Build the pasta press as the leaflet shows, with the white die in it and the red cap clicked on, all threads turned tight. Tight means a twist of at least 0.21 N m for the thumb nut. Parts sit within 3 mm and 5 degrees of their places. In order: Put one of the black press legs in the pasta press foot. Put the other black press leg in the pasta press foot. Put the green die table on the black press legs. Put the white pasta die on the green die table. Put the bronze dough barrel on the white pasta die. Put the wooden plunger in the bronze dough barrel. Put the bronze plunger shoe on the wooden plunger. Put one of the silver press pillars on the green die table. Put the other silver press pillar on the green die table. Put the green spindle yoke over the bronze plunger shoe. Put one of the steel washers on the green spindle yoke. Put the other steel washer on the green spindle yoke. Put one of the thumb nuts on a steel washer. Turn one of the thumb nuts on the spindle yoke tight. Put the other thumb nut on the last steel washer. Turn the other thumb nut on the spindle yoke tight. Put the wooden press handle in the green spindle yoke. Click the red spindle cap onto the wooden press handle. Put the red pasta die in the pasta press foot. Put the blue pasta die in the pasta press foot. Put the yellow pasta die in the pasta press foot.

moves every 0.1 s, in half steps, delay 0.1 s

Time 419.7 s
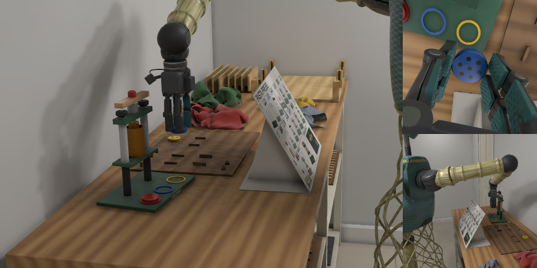C516 R476620682501600501539499592041e519513782

R448476418e458486418
R462510440
R479550465
R490576488e481532475
R498586500e485542486
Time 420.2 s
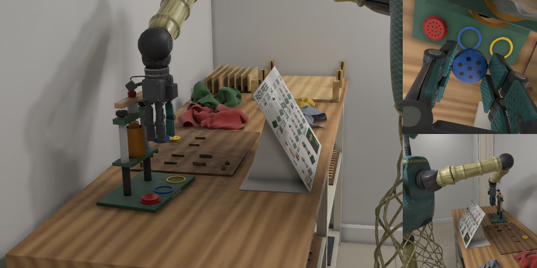C516 R467626668501600501539499592041e510514765

R503590504498502500500e485544483
R504588501e487540484
R502580502e486540480
R503572504e488534482
R502548502e494520491
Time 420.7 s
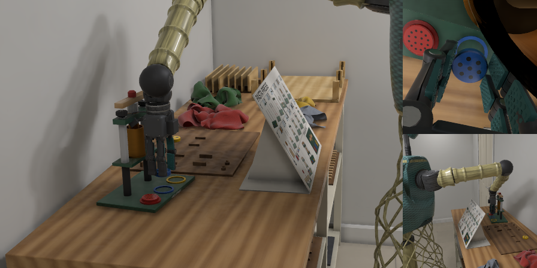C516 R467649668501600501539499592041e507525760

R502524502e497512496
R502506500
hold
hold
hold
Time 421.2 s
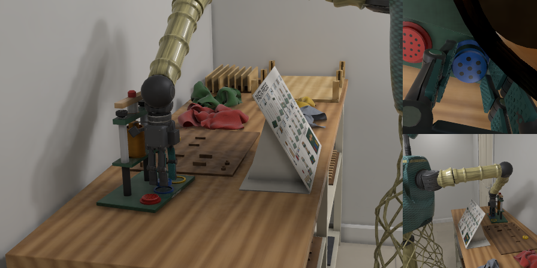C516 R468652668500600500539499592041e506526759

hold
R500502498
R500506498
R500508498
R500508500
R502508500
R502508500
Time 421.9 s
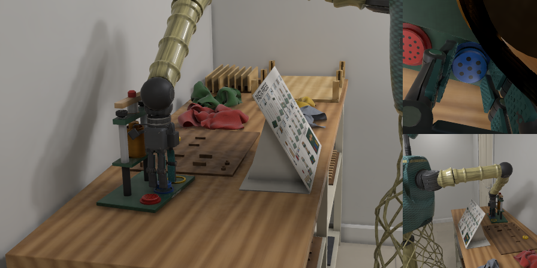C516 R467654668501600500539499592041e506527758

R500508498
R500508498
hold
hold
hold
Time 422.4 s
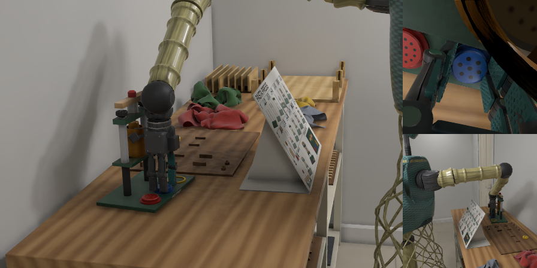C516 R467656668501600500539499592041e505528758

R502500500500500502510
R500500500500500502507
R500498500
hold
hold
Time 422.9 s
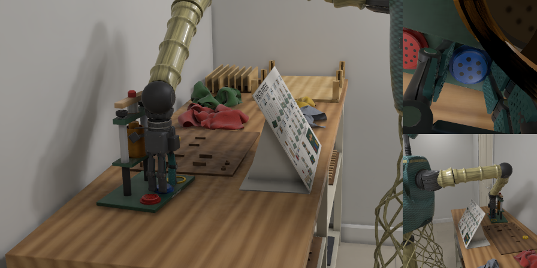C516 R467656668500600500539500592049e506528758

hold
R502468500e506486513
R502436500e510474519
R502410498e515460528
R502396498e517452525
R502392498e519450527
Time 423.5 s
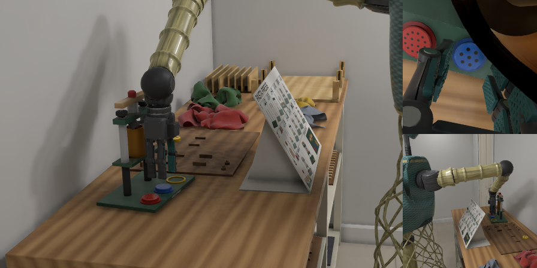C516 R467641668499600500539500592049e509520763

R500392500e519454525
R503396508e522458529
R508404519502500498503e525464534
R521446549e533484557
R533492581500500500503e544506581
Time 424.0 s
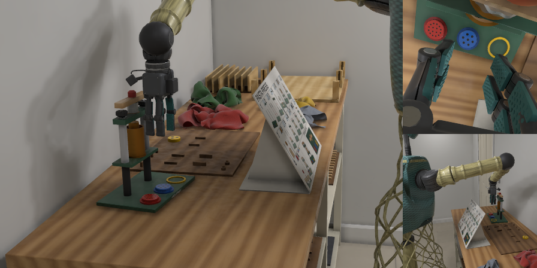C516 R469614671500600500539500592052e515510775

R537518599e549520591
R533522604e553524590
R529526600e554530584
R522526598e555536577
R513528601e559538577
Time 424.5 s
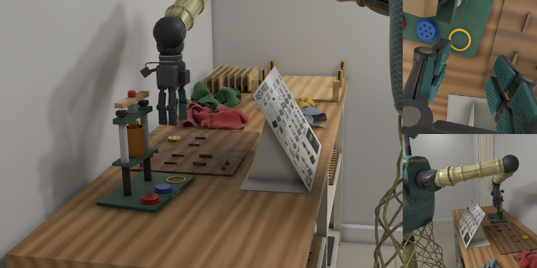C516 R476619698499600500539500592055e530517800

R505528605e557536567
R499530602e556536561
R497532602e558542559
R496530600502500500500e557542553
R496530600
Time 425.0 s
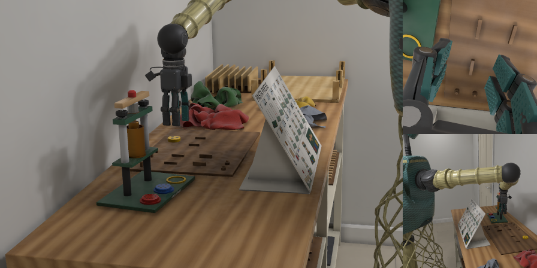C516 R476628727500600500539500592055e546528818

R497530602
R497530602
R496530600
R496530600
R495530603
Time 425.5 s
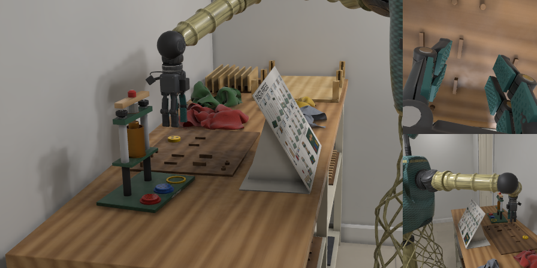C516 R474636755501600500539500592055e561539830

R496530600
R496530600
R495530596502498502500
R498532576
R500532553
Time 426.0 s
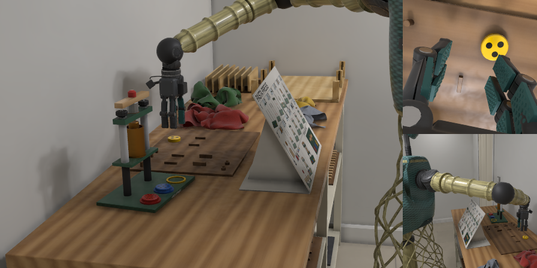C516 R472645783500600500538500592055e572547835

R500522524
R503510504
R504500491
R504496489
hold
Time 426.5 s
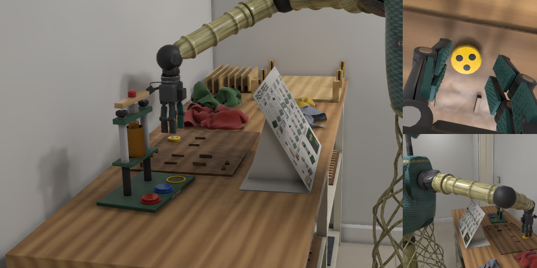C516 R471651789500600500538500592055e573548836

hold
hold
hold
R506496489
R508496488
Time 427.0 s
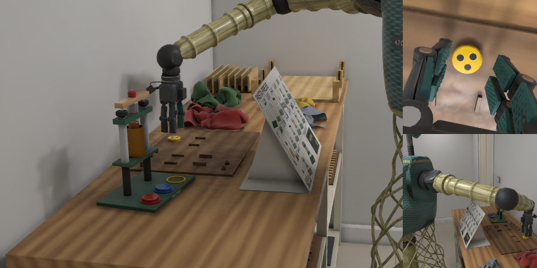C516 R471650789500600501538500592055e574548836

R508498488
R506500491
hold
hold
hold
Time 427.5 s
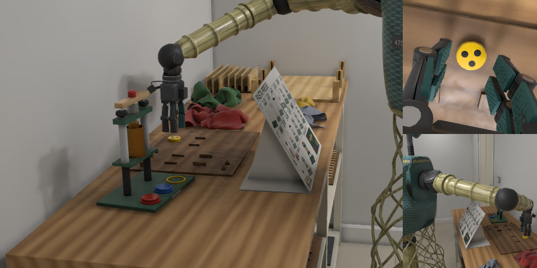C516 R472649787500600501538499592055e574548836

R502518500500500498500
R500532502
R498536502500500498500
R500530500
R504522499
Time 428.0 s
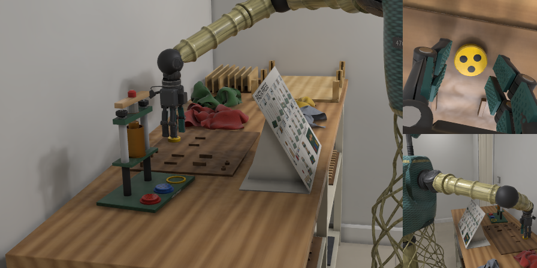C516 R471655787501600501538499592055e570545834

R504514499
hold
hold
hold
R504502497500500500477
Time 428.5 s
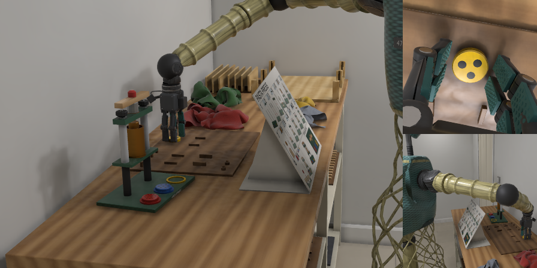C516 R471658788501600501538499592055e569545834

hold
hold
hold
hold
hold
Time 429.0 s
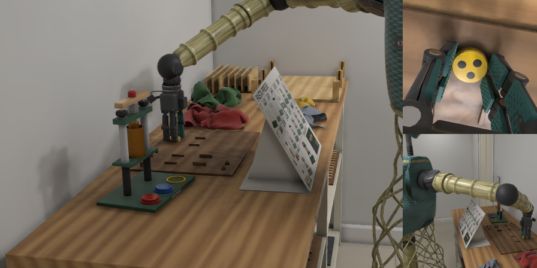C516 R471658788501600501538499592041e569545834

hold
hold
R502502500
R501504504
R501506504
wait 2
R502488502
